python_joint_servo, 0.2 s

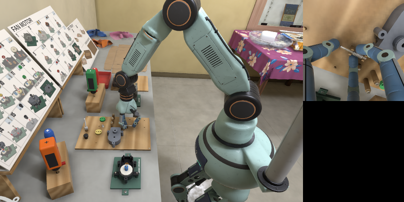R joints 21 32 114 16 30 -36, 397 -141 19, 0 10 -99, 100 0 0, 26, tips 0 -35 146, 12 7 147, -12 7 148. Torso joints 276. Base. Camera 357 527 671, -9 -80 -60, -100 5 8
arm.servo_j([0.375, 0.552, 1.992, 0.286, 0.528, -0.620])
arm.gripper.move(0.026)
arm.move_thumb(0.000, -0.035, 0.146)
arm.move_index(0.012, 0.007, 0.147)
arm.move_middle(-0.012, 0.007, 0.148)
torso.move(0.276)
base.move(0.000, 0.000, 0.000)

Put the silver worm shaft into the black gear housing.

arm.servo_j([0.375, 0.546, 1.991, 0.282, 0.535, -0.616])
arm.gripper.move(0.024)
arm.move_thumb(0.000, -0.036, 0.147)
arm.move_index(0.010, 0.007, 0.147)
arm.move_middle(-0.010, 0.006, 0.147)
